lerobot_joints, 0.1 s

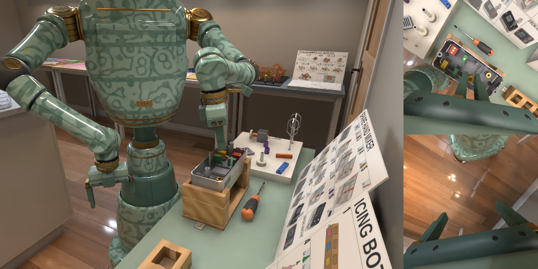R joints 71 25 -119 88 -131 62 -120, 387 -140 774, 0 0 -100, 0 100 0, 110. L joints 60 22 -55 84 101 -141 -10, 518 172 989, 5 16 -99, 93 -36 -1, 15. Torso joints 412. Base. Camera 1118 -67 1283, -88 27 -38, 29 96 0
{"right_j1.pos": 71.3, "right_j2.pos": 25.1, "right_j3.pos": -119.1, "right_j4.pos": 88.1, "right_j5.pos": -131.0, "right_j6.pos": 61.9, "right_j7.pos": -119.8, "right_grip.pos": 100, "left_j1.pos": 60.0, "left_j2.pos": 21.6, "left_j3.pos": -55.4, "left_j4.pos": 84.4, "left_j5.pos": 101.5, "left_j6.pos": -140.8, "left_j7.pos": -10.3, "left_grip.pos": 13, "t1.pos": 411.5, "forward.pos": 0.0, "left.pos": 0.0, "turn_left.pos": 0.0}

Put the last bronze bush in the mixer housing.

{"right_j1.pos": 71.1, "right_j2.pos": 25.0, "right_j3.pos": -119.1, "right_j4.pos": 87.9, "right_j5.pos": -131.0, "right_j6.pos": 61.7, "right_j7.pos": -119.9, "right_grip.pos": 100, "left_j1.pos": 59.3, "left_j2.pos": 12.9, "left_j3.pos": -53.3, "left_j4.pos": 75.6, "left_j5.pos": 91.2, "left_j6.pos": -136.5, "left_j7.pos": -22.1, "left_grip.pos": 6, "t1.pos": 412.6, "forward.pos": -0.1, "left.pos": 0.0, "turn_left.pos": 0.0}
